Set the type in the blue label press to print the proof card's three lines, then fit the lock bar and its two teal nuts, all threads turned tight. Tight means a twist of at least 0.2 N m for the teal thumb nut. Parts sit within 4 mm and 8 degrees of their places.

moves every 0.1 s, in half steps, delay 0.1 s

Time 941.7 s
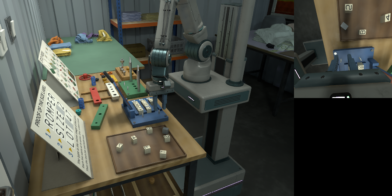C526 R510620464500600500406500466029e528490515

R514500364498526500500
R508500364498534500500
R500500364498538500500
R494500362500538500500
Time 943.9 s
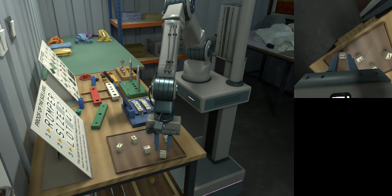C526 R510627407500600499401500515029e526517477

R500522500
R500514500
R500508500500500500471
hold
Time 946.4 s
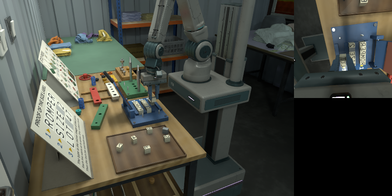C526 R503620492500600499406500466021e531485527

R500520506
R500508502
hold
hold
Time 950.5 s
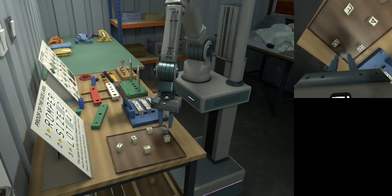C526 R515626443500600499407501537029e531498496

hold
hold
hold
R500510502
R500518502
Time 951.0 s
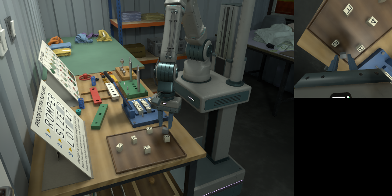C526 R514626443501600499407501538029e531498496

R500524502
R500522500
R500516500
R500508500500500502471
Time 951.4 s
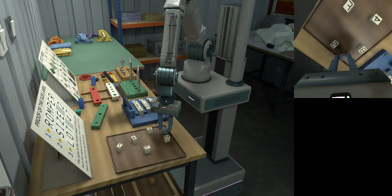C526 R514630443501600499407501538029e529500493

hold
R500500500500500500500
hold
hold
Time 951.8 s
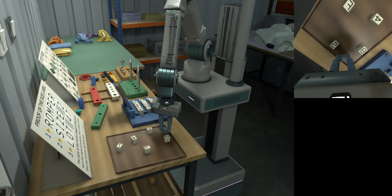C526 R514631443500600499407500538021e529501492

R500490500
R500476502500498500500
R498448514500494500500
R494426530500486500500
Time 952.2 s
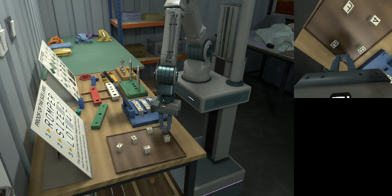C526 R514628443500600499407500537021e530500494

R486426560500472500500
R480446588500458500500
R476472608502452500500
R474490616502450500500
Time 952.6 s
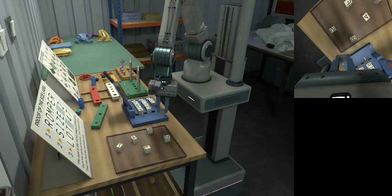C526 R511614457500600499401500515021e533490509

R474500618502450500500
R476508614502450500500
R480526598502454500500
R484546576500462500500
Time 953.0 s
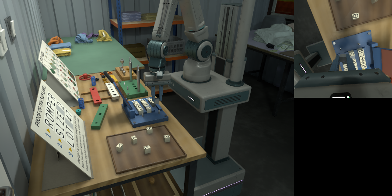C526 R506615481500600499402500479021e534485523

R490546544500478500500
R496532518500490500500
R500514504
hold
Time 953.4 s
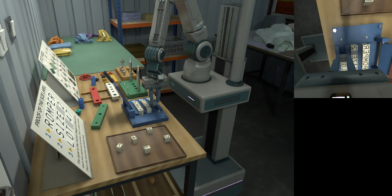C526 R505623489500600499406500465021e528487525

R500500500
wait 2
R498502502
R498506504
R498512504
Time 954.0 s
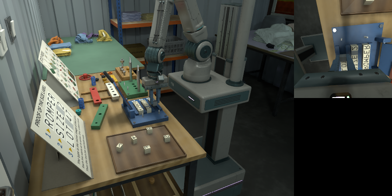C526 R505624489500600499406500465021e528488524

R500516504
R500516504
R498510502
R500504500
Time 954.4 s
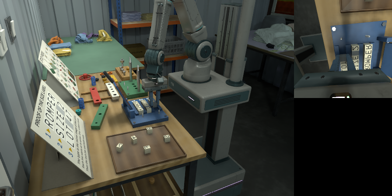C526 R504627490500600499406500465021e525489523

hold
R500500502
hold
R500500500500500500510
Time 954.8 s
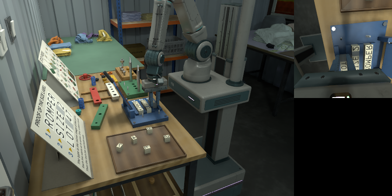C526 R504627490500600499406500465021e525489522

R500500500500500500508
hold
hold
R500498500
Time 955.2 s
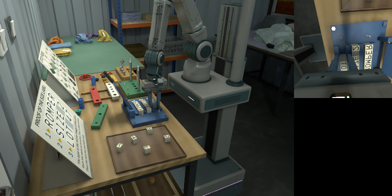C526 R504627490500600499406500465029e525489522

R500488498502502500500
R502472492500506500500
R510450466500522500500
R518438440500540500500
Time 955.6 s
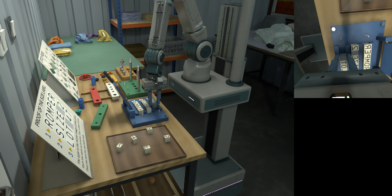C526 R505623489500600499405500469029e529487524

R520452406500554500500
R516476384500564500500
R502494374500568498500
R488500374500570500500
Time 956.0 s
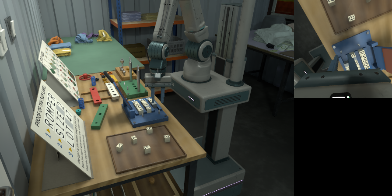C526 R508615472500600500400500503029e534487519

R466502380498570500500
R448502384498570500500
R428502394498570500500
R418508406500568500500
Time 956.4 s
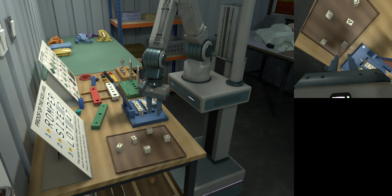C526 R500615444501600500417501556029e528497499

R418530426500564500500
R426552444498554500500
R450552468498536502500
R474538486498518502500
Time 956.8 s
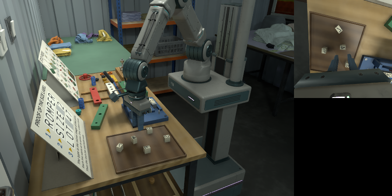C526 R485621430501600500445501583029e522508489

R492518498
hold
R500500502500500500500
hold
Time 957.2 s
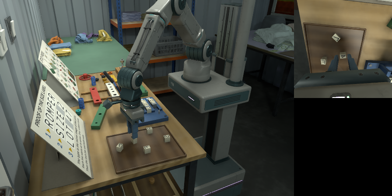C526 R482626429500600499452501588029e520512486

hold
R500508500
R500518500500502500500
R500524500
R500522500
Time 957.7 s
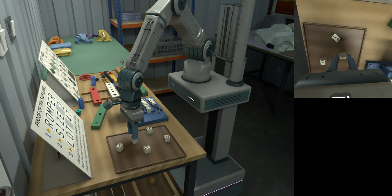C526 R482628428500600500453501588029e519513485

R500514500
R500508500500500500471
hold
hold
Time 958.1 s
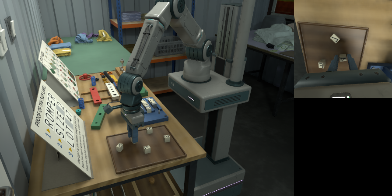C526 R482631428500600499453501588021e519515484

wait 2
R502490502
R502476504500498500500
R506446514500488500500
R510424530500476500500
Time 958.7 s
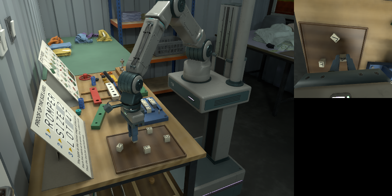C526 R482629429500600499452501588021e519513485

R522426560500456500500
R534446586500438500500
R542472606500426500500
R546490614502422500500
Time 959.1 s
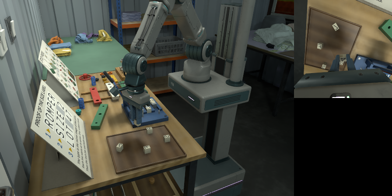C526 R487615440500600499429501570021e523501498

R548500616502422500500
R546500614502422498500
R546502614502422498500
R544508610500424500500
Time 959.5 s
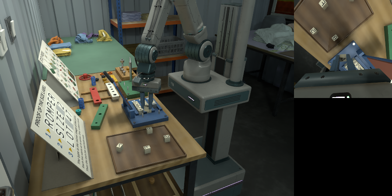C526 R497614463500600499402500521021e528490514

R540526594500432500500
R532544574502444500500
R518546542502464498500
R508534518500482500500
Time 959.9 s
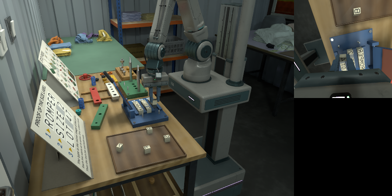C526 R505619483500600499404500473021e530487524

R502516506
hold
hold
R500500500
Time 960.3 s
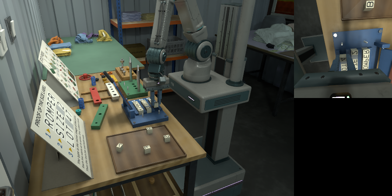C526 R506623486500600499406500465021e528488523

hold
R500502500
R498506502
R498512502
R498516504500498500500
R500514504
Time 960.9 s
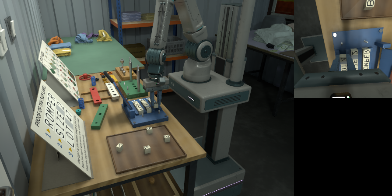C526 R506625486500600499406500465021e527488522

R500510504
hold
hold
hold
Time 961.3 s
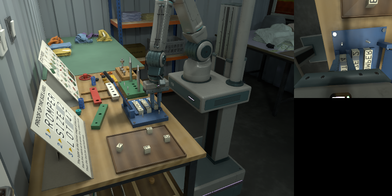C526 R506627486500600499407500464021e525490520

R500500500500500500510
R498500500500500500508
hold
R500500500
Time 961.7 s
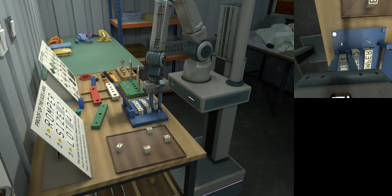C526 R506627486500600499407500464029e525490520

R502492498500502500500
R502478496500506500500
R508458476500520500500
R520440448500546500500
